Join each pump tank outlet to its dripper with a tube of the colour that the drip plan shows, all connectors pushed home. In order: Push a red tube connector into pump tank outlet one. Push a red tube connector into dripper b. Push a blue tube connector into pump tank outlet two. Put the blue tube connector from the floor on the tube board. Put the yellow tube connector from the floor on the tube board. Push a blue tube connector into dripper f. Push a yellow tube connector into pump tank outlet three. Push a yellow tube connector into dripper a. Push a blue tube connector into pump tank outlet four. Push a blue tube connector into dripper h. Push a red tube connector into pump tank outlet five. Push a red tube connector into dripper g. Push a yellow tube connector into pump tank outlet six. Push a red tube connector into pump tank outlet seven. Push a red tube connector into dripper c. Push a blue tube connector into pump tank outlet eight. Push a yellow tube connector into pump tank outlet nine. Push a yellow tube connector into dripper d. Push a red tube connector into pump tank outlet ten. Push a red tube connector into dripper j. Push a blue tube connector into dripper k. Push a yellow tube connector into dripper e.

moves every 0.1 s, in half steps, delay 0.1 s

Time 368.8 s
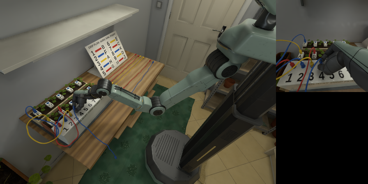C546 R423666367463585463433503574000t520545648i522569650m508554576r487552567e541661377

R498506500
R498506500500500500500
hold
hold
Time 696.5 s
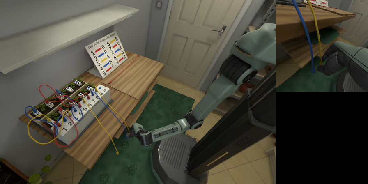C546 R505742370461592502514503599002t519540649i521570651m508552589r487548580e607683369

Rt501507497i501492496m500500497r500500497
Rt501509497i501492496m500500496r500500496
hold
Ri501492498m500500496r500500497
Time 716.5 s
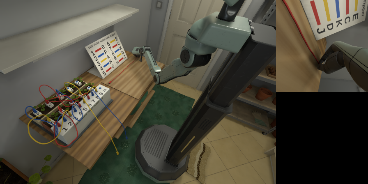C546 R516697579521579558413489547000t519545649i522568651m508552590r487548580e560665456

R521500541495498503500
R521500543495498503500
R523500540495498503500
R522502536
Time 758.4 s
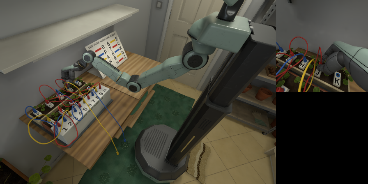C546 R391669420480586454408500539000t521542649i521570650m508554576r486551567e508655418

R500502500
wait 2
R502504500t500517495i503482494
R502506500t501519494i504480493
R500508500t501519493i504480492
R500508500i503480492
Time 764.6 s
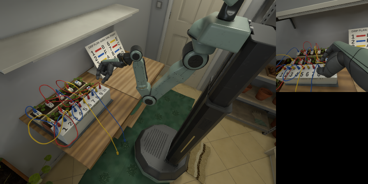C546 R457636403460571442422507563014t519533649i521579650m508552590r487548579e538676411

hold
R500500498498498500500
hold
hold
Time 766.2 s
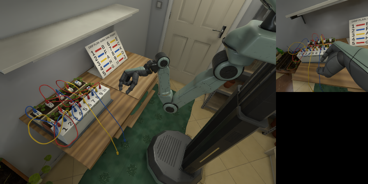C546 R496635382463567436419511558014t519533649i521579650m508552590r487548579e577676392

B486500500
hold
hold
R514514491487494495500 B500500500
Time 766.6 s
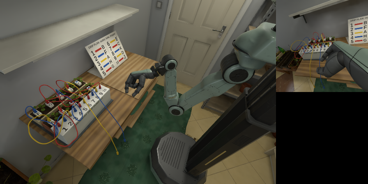C546 R501636379463567436419511558014t519533649i521579650m508552590r487548579e581676390

R538524476473488489500
R549528470469490486500
R547534470470492482500
R543542471471496479500
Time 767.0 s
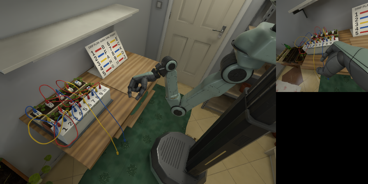C546 R509641374473556422418528549014t519533649i521579650m508552590r487548580e590680389

R543548471473500477500
R545554470474504475500
R545562470480506473500
R539570472490506473500
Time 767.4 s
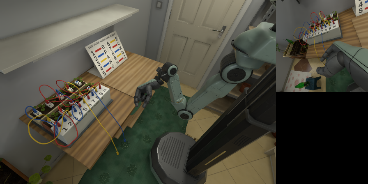C546 R519651366480543412425552542014t519533649i521579650m508552590r487548580e605683383

R532572477499508476500
R523568483503514475500
R518562488505520474500
R514558491514520479500
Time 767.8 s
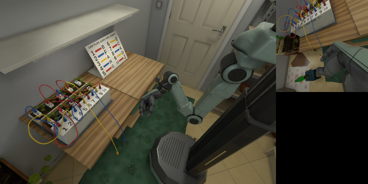C546 R526667362481545413441566547014t519533649i521579650m508552590r487548580e616685378

R509554492523518483500
R505548493530516486500
R503540493531516490500
R503526493530518498500
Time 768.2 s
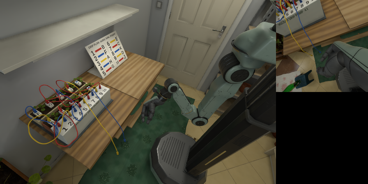C546 R527679361476563426457562566014t519533649i521579650m508552590r487548580e621685377

R503512495531518504500
R503506495532518506500
R503508495530520506500
R503510495530520506500
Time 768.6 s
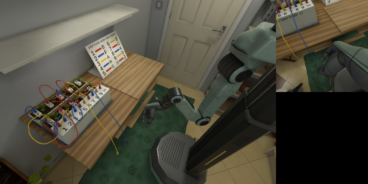C546 R528683360466577447467543584014t519533649i521579650m508552590r487548580e625685378

R501510494530520506500
R501510494530520506500
R501512494527518505500
R501532496522516499500
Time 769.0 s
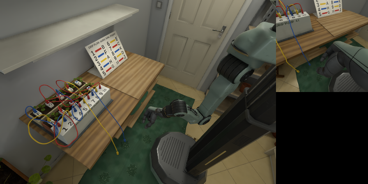C546 R528686360456585471479521595014t519533649i521579650m508552590r487548580e624685379

R499554496517516492500
R498578498509516484500
R498594498504514481500
R498602500503512483500
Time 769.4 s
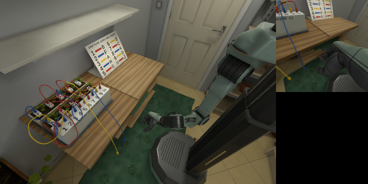C546 R527700360460590486492512599014t519533649i521579650m508552590r487548580e622685378

R500602500503508487500
R500602500502504491500
R502594498
R502556500
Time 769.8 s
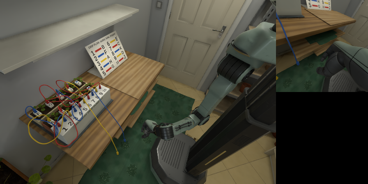C546 R527723360467594491499510600014t519533649i521579650m508552590r487548580e623685379

R502516500
R500500500
hold
hold
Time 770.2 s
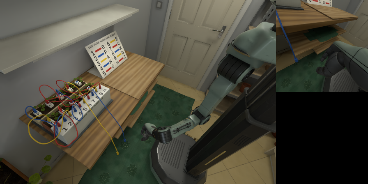C546 R528728360467594490498510599014t519533649i521579650m508552590r487548580e624685379

hold
R500498500
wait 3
R467516497501500504500
R433532493504500507500
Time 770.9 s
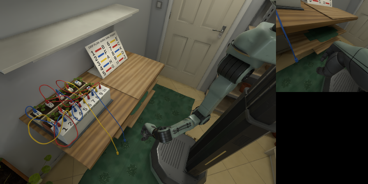C546 R527728360466594490498510599014t519533649i521579650m508552590r487548580e622685378

R423536491506498509500
R423536491506498511500
R425536491506500511500
R431534492506500509500
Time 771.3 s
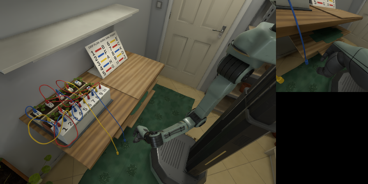C546 R509736358460592494497505600014t519533649i521579650m508552590r487548580e611684372

R456520497
R485506499501500504500
hold
hold
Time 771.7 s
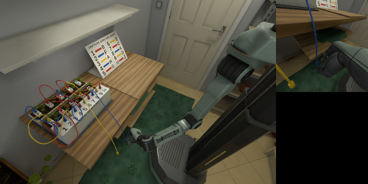C546 R502740357457590496497503600014t519533649i521579650m508552590r487548580e607684370

R490504502500500498500t500502500
R480508502t500503500i500499500
R478508501501498496500t500507499i500495499m500500497r500501498
R482506500t500501500i500499500m499500500r500501500
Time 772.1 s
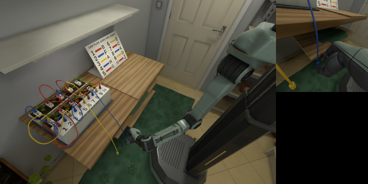C546 R499741358458591496497503600011t520535649i521579650m508552590r487548579e604683368

R488502500t500499500r500500501
Rm500500502
hold
Rt500502500
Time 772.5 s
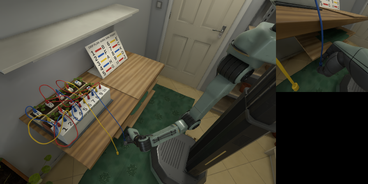C546 R497742358459591496496503600011t519535649i521578650m508552590r487548580e602683368

Rt500505500i500496500
Rt500505500
Rt500505500i500496500
Rt500504500i500496500
Rt500504500i500496500
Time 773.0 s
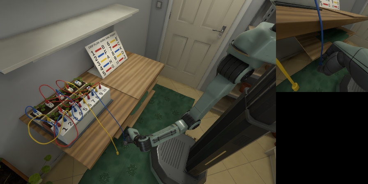C546 R497742358459591496496503600003t520541649i521574650m508552590r487548580e602683368

Rt500504500i501496500
Rt500503499i500498499m500500499r500500499
Rt501506498i501494498m500500496r500500497
Rt501507497r500500496
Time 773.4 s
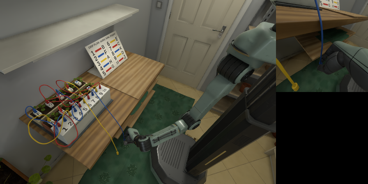C546 R497742358459591496496503600001t520543649i521572650m508552589r487548579e602683368

Rt500508498i501493498m500500496r500500496
Rm500500496r500500497
Rm500500496r500500497
Rt501507498m500500496r500500497
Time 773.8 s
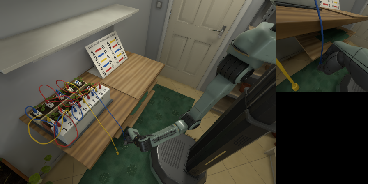C546 R497742358459591496496503600000t519544649i521572650m508552584r487548574e602683368

Rm500500496r500501497
R502494500t501508497i501491497m500500496r500501497
R504458499500488500500t502512496i502487496m500500496r500501497
R508420498500476502500t502513496i502486496m500501497r500501497
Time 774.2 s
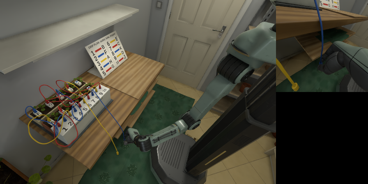C546 R497740358459591495495503600000t519544648i521572650m508553579r487549571e604683369

R510400498498470502500i502487496r500501498
R510396498498468502500m500501499r500502499
R510394498499466504500
R509394496499466504500
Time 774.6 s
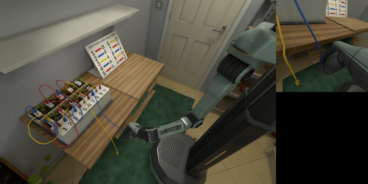C546 R499718357460590485472503596000t520544648i521571650m508554576r487551568e612684373

R508392498499468504500
R504392499499470504500
R498392502498470502500
R493394506498470502500
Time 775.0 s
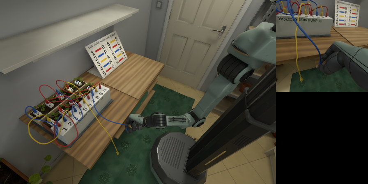C546 R501694356462589475449503586000t520544648i521571650m508554576r487552568e611684373

R489394508498474502500
R484394511498476502500
R480396514500476502500
R477398515500476502500
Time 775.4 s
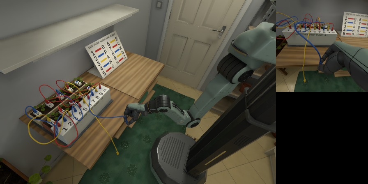C546 R498670358467588467433503574000t520544648i521571650m508554576r487552568e596682371

R477396515499478504500
R479396515500478508500
R479398515497476515500
R481402516494476520500
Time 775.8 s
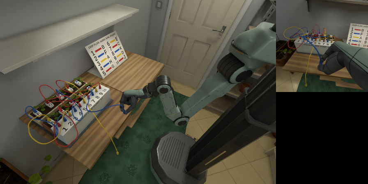C546 R494647361469587461421499561000t520544648i521571650m508554576r487552568e576675373

R481402516494476522500
R481400516495476524500
R479398517492476522500
R479400517490474518500
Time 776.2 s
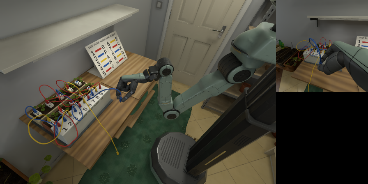C546 R489624364463579451412487545000t520544648i521571650m508554576r487552568e561666381

R486434511492482512500
R495476505
R500498498498498500500
hold
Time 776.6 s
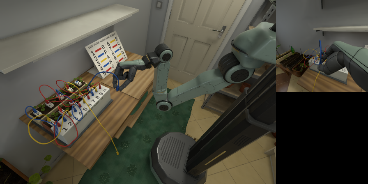C546 R486612365463574444408482536000t520544648i521571650m508554576r487552568e556662387

hold
hold
hold
hold
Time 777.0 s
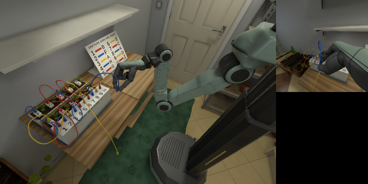C546 R486613365464574444408482536000t520544648i521571650m508554576r487552568e556662387

B505500500
B515500500
B528500500
B539500500
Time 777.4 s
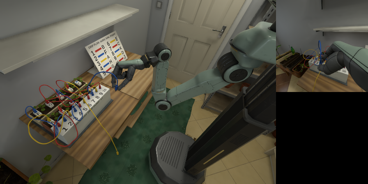C546 R482612368463574444408482536000t520544648i521571650m508554576r487552568e550662390

B547500500
B552500500
B553500500
B551500500
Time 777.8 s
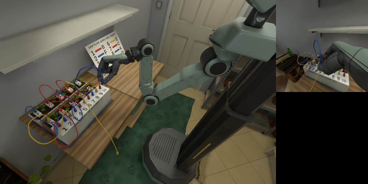C546 R461613379464574444408482536000t520544648i521571650m508554576r487552568e531662400

B545500501
B537500501
B526500500
B514500500
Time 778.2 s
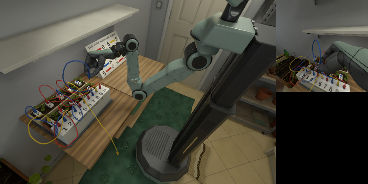C546 R446613387464574444408483536000t520544648i521571650m508554576r487552568e516662408

hold
hold
hold
hold
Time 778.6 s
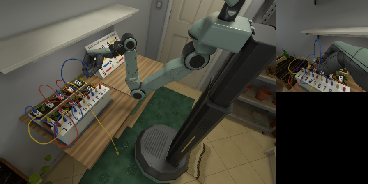C546 R446612386464574444408482536000t520544648i521571650m508554576r487552568e515662408

hold
hold
hold
R496514531506506499500
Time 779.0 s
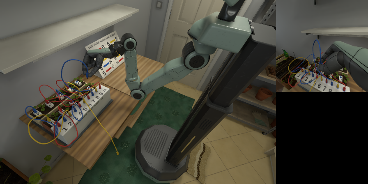C546 R445613387464574444408482536000t520544648i521571650m508554576r487552568e515662408

R490530563511510494500
R487536576508506490500
R487536576504502489500
R487536574503500487500
